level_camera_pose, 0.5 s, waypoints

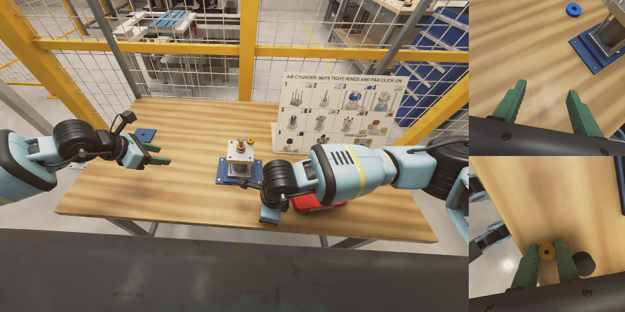R 99 543 196, 0 100 0, 23 0 97, 23. L -231 429 342, 48 77 42, 66 0 -75, 56. Base. Camera 558, 0 78 62, 100 0 0
R525636299500600500523500597023 L442607336548577542566500425056 B500500500

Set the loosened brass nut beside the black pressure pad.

R525636299500600500523500597034
